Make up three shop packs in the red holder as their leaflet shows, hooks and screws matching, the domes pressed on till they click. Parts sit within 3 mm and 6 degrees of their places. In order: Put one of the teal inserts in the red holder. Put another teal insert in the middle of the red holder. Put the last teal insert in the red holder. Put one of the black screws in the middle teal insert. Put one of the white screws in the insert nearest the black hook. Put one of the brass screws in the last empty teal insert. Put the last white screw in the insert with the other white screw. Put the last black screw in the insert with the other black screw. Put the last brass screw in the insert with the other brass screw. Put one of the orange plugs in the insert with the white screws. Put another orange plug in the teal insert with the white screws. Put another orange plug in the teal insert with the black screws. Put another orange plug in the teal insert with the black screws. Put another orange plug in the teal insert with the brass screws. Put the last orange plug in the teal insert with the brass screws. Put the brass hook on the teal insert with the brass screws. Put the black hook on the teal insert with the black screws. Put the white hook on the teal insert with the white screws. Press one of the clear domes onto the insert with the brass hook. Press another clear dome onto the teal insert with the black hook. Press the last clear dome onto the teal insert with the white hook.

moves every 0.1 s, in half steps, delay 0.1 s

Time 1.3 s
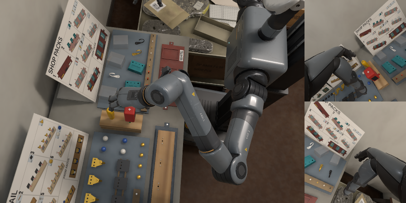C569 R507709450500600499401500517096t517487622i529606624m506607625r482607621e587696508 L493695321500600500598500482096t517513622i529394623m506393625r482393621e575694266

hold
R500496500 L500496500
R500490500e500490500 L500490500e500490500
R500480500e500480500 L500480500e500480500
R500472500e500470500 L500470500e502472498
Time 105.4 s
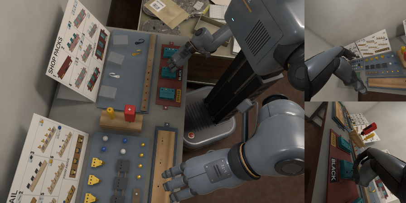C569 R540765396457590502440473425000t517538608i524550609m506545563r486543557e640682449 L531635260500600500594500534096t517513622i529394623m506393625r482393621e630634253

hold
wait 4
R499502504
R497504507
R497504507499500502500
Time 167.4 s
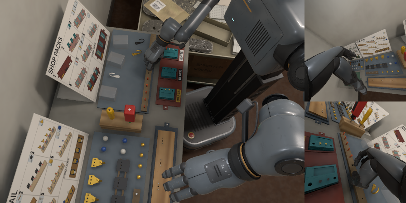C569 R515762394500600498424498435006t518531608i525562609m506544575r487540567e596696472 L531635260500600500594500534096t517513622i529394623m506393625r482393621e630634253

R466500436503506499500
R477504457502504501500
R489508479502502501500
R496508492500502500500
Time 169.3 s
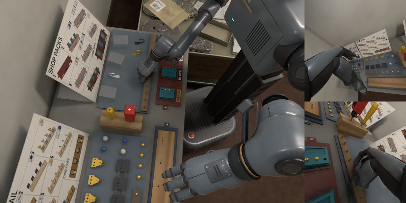C569 R510769383500600500422500438006t518531608i525562609m506544575r487540567e590703460 L531635260500600500594500534096t517513622i529394623m506393625r482393621e630634253

hold
R500500500
Rt500502500i500497500
Rt500505500i500495500
hold
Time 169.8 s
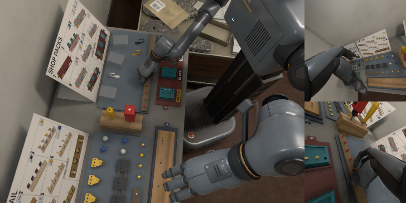C569 R510769383500600499422500438004t518532608i525561609m506544575r487540567e590703460 L531635259500600500594500534096t517513622i529394623m506393625r482393621e630634253

Ri500495500
Rt500502500i500495500
Rt500503500i500495500
Rt500499500i500499500
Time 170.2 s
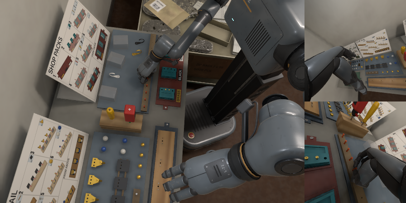C569 R510769383500600499422500438000t518536608i525555609m506544575r487540567e590703460 L531635260500600500594500534096t517513622i529394623m506393625r482393621e630634253

Rt500501498i500498498m500500499r500500499
Rt500502498m500500497r500500497
Rt501504498i500497498
Rm500500497r500500497
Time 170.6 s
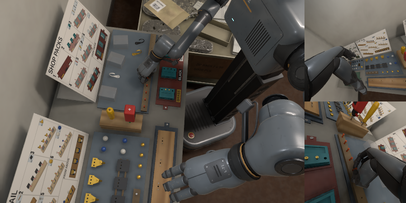C569 R510769383500600499422500438000t517536607i525554608m506544573r487540565e590703460 L531635260500600500594500534096t517513622i529394623m506393625r482393621e630634253

Rm500500497r500500497
Rm500500497r500500497
R500498500m500500497
R500488500r500501498
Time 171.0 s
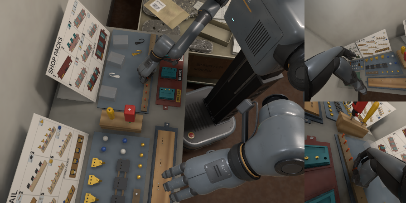C569 R510769383500600499422500438000t518536607i525554608m506544569r487540561e590703460 L531635260500600500594500534096t517513622i529394623m506393625r482393621e630634253

R503476503
R513472516498498499500
R527474531498496499500
R545482551497494501500
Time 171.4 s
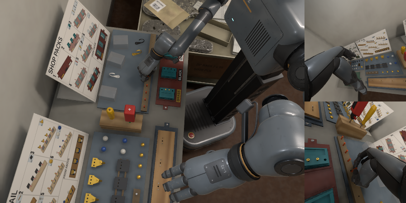C569 R511764385500600499422500437000t518536607i525554608m506544568r487541560e593700465 L531635259500600500594500534096t517513622i529394623m506393625r482393621e630634253

R560490567497492503500
R568494575497490503500
R568496575497490501500
R566496574497492501500
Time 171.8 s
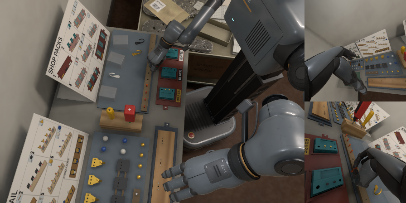C569 R525762400498600497426497432000t518536607i525554608m506544568r487541560e605687479 L531635260500600500594500534096t517513622i529394623m506393625r482393621e630634253

R564496575497492501500
R564498573497492501500
R563496572497492503500
R555498563497492503500
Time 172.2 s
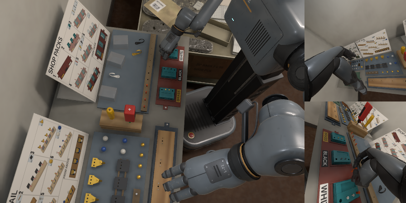C569 R541761419497600494431493428000t518536607i525554608m506544568r487541560e614668490 L531635260500600500594500534096t517513622i529394623m506393625r482393621e630634253

R545502551497494501500
R526508533
R511514515500498500500
R504512506
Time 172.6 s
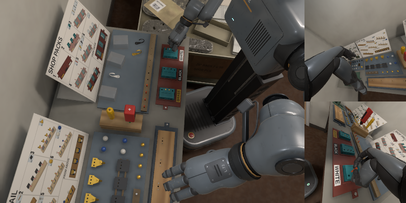C569 R547761426496600493434492426000t518536607i525554608m506544568r487541560e616660493 L531635260500600500594500534096t517513622i529394623m506393625r482393621e630634253

R502506501
hold
R500502500
hold
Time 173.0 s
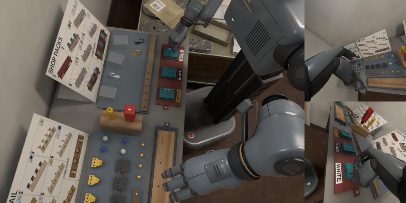C569 R547763426496600493434492425000t518536607i525554608m506544568r487541560e616661493 L531635260500600500594500534096t517513622i529394623m506393625r482393621e630634253

hold
hold
hold
hold
R500506504499500502500
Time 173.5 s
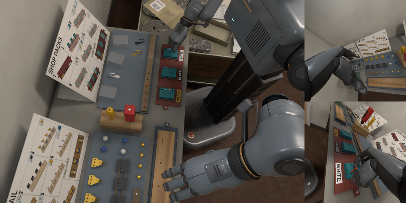C569 R547763426496600493434492425000t518536607i525554608m506544568r487541560e616661493 L531635260500600500594500534096t517513622i529394623m506393625r482393621e630634253

R500512506499500504500
R500514504
R499510502
hold
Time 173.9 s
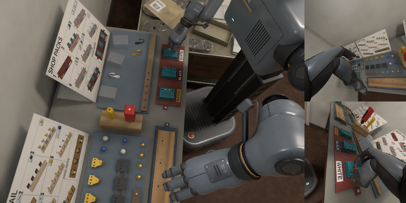C569 R547766427494600492434490425000t518536607i525554608m506544568r487541560e616662492 L531635260500600500594500534096t517513622i529394623m506393625r482393621e630634253

R500502500
R500502500
hold
hold
R500506500
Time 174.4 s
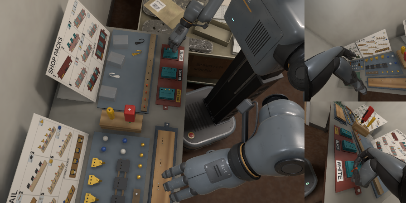C569 R547766427494600492434490425000t518536607i525554608m506544568r487541560e616662492 L531635260500600500594500534096t517513622i529394623m506393625r482393621e630634253

R500514500
R500514500
R500512500t500502500i500498499m500500499
R500508500t500501500i500499500m500500499
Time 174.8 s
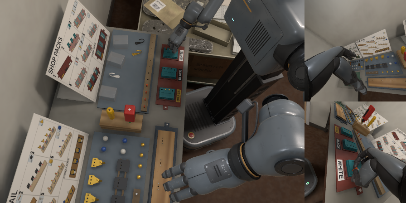C569 R547769427494600492434490425000t518536607i525554608m506544568r487541560e616664491 L531635260500600500594500534096t517513622i529394623m506393625r482393621e630634253

Rt500499500i500501500m500500501
Rt500499500m500500501
Rt500498500i500502500
Rt500497500i500503500
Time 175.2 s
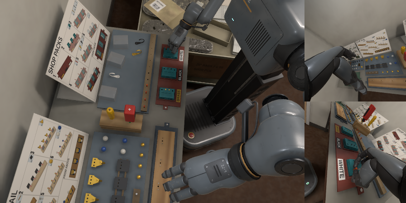C569 R547769427494600492434490425000t517535607i525555609m506544568r487541560e616665491 L531635260500600500594500534096t517513622i529394623m506393625r482393621e630634253

Rt500496500i500504500
Rt500498500i500505500m500500502r500500502
Rm500500504r500499504
Rm500500505r500499505
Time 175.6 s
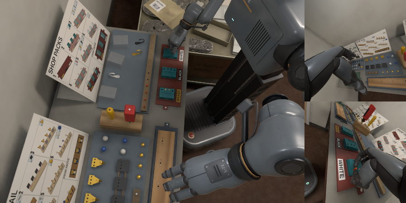C569 R547769427494600492434490425003t517532607i525560609m506544569r487541561e616665491 L531635260500600500594500534096t517513622i529394623m506393625r482393621e630634253

Rm500500504r500500504
Rm500500503r500500503
hold
hold
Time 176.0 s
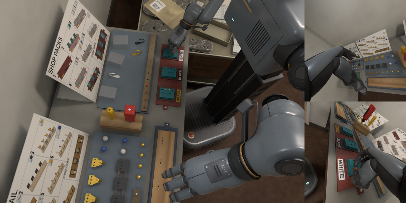C569 R547769427494600492434490425004t517532607i525561609m506543574r487540566e616665491 L531635260500600500594500534096t517513622i529394623m506393625r482393621e630634253

R500484500
R496468494t500499500i500501500
R481466471501502498500
R463474450501506498500
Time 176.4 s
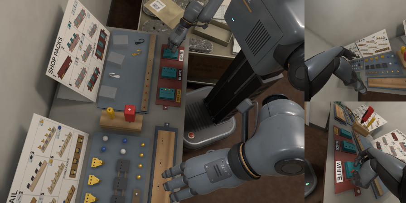C569 R545764425495600492434491426004t517531607i525562609m506544575r487540566e616664492 L531635260500600500594500534096t517513622i529394623m506393625r482393621e630634253

R449484432503508499500
R442496421503508497500
R437498417503508497500
R437500417503508497500
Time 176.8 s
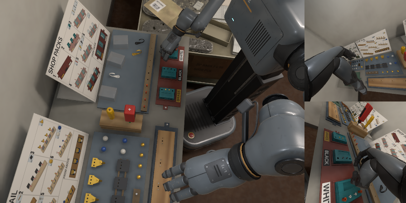C569 R533762408496600495429494430005t517531607i525562609m506544575r487540566e611680483 L531635260500600500594500534096t517513622i529394623m506393625r482393621e630634253

R439500417503506497500
R439498417503508497500
R437498417503508497500
R438500419503508497500
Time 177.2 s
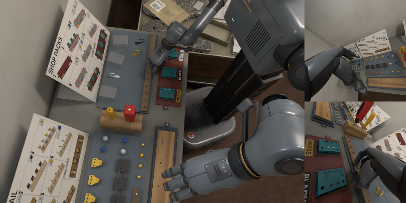C569 R519762389499600497425498434005t517531607i525562609m506544575r487540566e600697468 L531635260500600500594500534096t517513622i529394623m506393625r482393621e630634253

R444500426503508499500
R453500438503506499500
R467504458
R481508476500502500500
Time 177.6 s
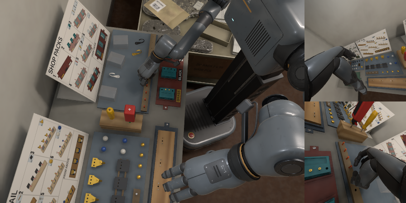C569 R509763375501600500422500437005t517531607i525562609m506544575r487540566e589705455 L531635259500600500594500534096t517513622i529394623m506393625r482393621e630634253

R493508491
R499506497
hold
hold
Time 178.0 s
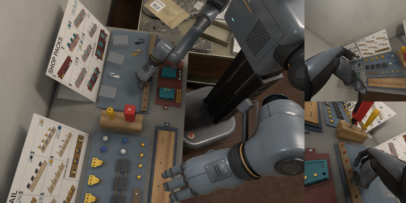C569 R508764374501600499422500438005t517531607i525562609m506544575r487540566e588706453 L531635260500600500594500534096t517513622i529394623m506393625r482393621e630634253

hold
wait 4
R503508499
R503514497
R503516497
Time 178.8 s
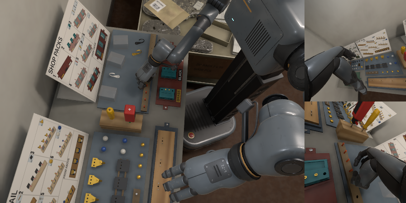C569 R508766374501600499422500438005t517531607i525562609m506544575r487540566e589706453 L531635260500600500594500534096t517513622i529394623m506393625r482393621e630634253

R501518496
R501516498
R500510500
R499506502
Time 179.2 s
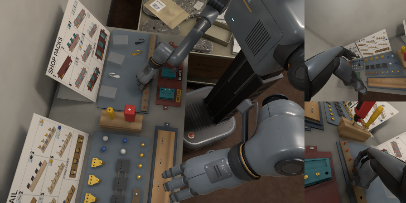C569 R509769373501600499422500438005t517531607i525562609m506544575r487540566e589706452 L531635260500600500594500534096t517513622i529394623m506393625r482393621e630634253

hold
R500500500
Rt500503500i500498500
Rt500505500i499495500
hold
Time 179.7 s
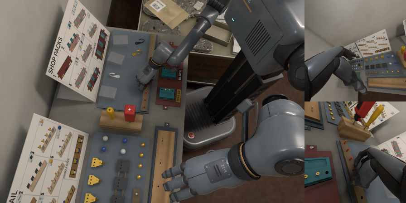C569 R509769373501600499422500438002t517533607i525560609m506544575r487540566e589706452 L531635260500600500594500534096t517513622i529394623m506393625r482393621e630634253

Ri499495500
Rt500502500i499495500
Rt500502500i499495500
Rt500499500i500500499
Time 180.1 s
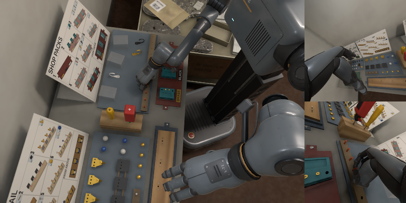C569 R509769373501600499422500438000t517536608i525554609m506544575r487540566e589706452 L531635260500600500594500534096t517513622i529394623m506393625r482393621e630634253

Rt501501499i500499498m500500499r500500499
Rm500500497r500500497
Rt501503499i500497499
Rm500500497r500500497
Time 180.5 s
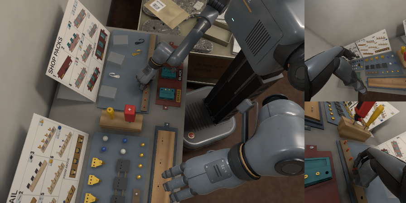C569 R509769373501600499422500438000t517536607i525554608m506544572r487540564e589706452 L531635260500600500594500534096t517513622i529394623m506393625r482393621e630634253

Rm500500497r500500497
Rm500500497
R500498500m500500497r500501498
R500486500
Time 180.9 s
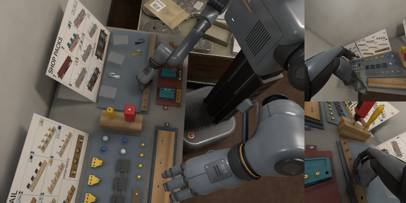C569 R509769373501600499422500438000t517536607i525554608m506544569r487540561e589706452 L531635260500600500594500534096t517513622i529394623m506393625r482393621e630634253

R503476503r500501499
R513472516500498500500
R527474529497494501500
R545482547497490503500
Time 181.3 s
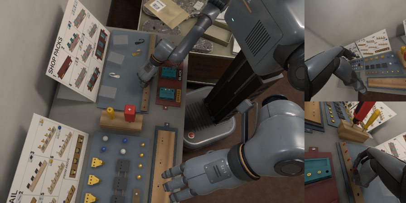C569 R512763376500600498423499436000t517536607i525554608m506544568r487541560e592704457 L531635259500600500594500534096t517513622i529394623m506393625r482393621e630634253

R559490565497486503500
R565492571495486502500
R562494568494486504500
R552496556495488502500
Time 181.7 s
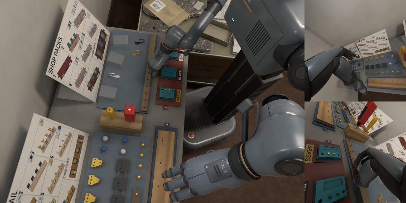C569 R525761391497600495430494429000t517536607i525554608m506544568r487541560e602693474 L531635260500600500594500534096t517513622i529394623m506393625r482393621e630634253

R540498543496490500500
R524504526497494501500
R512510513
R504510506
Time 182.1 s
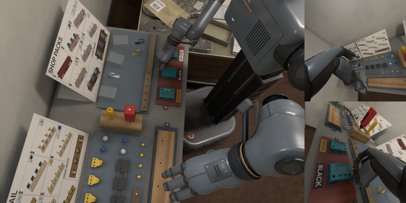C569 R531762398496600492434492426000t517536607i525554608m506544568r487541560e606686480 L531635260500600500594500534096t517513622i529394623m506393625r482393621e630634253

R501506503
hold
hold
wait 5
R497508503
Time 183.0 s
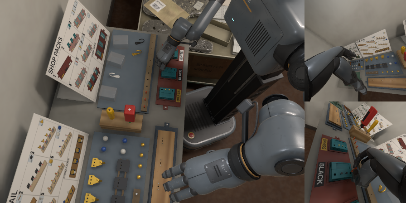C569 R531763398496600493434492426000t517536607i525554608m506544568r487541560e606686480 L531635260500600500594500534096t517513622i529394623m506393625r482393621e630634253

R496514505
R499512504
R500508500
hold
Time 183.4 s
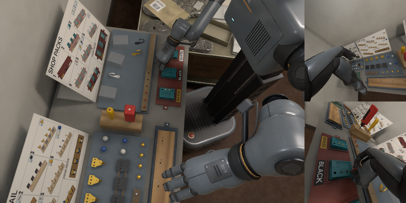C569 R530765399496600493434492426000t517536607i525554608m506544568r487541560e605686480 L531635260500600500594500534096t517513622i529394623m506393625r482393621e630634253

R500502500
hold
hold
hold
R500508500t500503499i500498500r500500499
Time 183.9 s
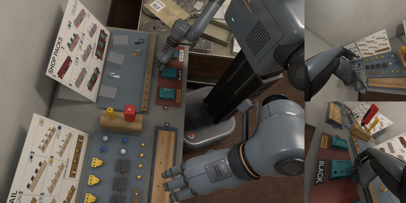C569 R530766399496600493434492426000t517536607i525554608m506544568r487541560e605687480 L531635260500600500594500534096t517513622i529394623m506393625r482393621e630634253

R500514500
R500514500
R500512500t500502499
R500508500t500501500i500499500
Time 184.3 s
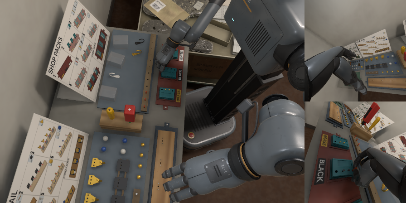C569 R530768399496600493434492426000t517537607i525554609m506544568r487541559e605688478 L531635260500600500594500534096t517513622i529394623m506393625r482393621e630634253

Rt500499500i500501500
Rt500498500
Rt500498500i500502500
Rt500497500i500503500
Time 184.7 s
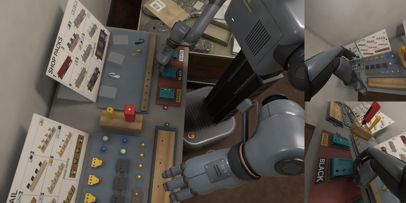C569 R530769398496600493434492426000t516535607i525555609m506544568r487541559e605688478 L531635260500600500594500534096t517513622i529394623m506393625r482393621e630634253

Rt501496500i501506500m500500501r500500501
Rt501498500m500500504r500499504
Rm500500505r500499505
Rm500500505r500499505
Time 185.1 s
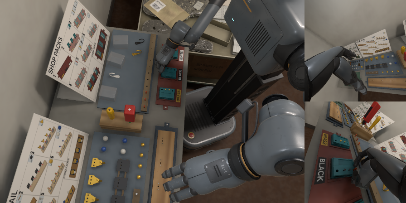C569 R530769398496600493434492426003t517532607i525561609m506543570r487541562e605688478 L531635260500600500594500534096t517513622i529394623m506393625r482393621e630634253

Rt500499500r500500504
Rm500500502
hold
hold
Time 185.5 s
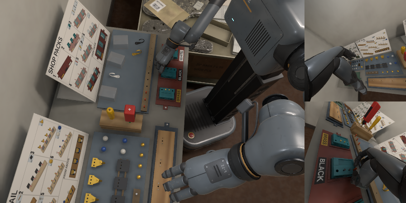C569 R530769399496600493434492426004t517531607i525561609m506543574r487540566e605688478 L531635260500600500594500534096t517513622i529394623m506393625r482393621e630634253

R500484500
R498470495t500499500i500501499
R482468474502504501500
R463472450503508499500i500501500
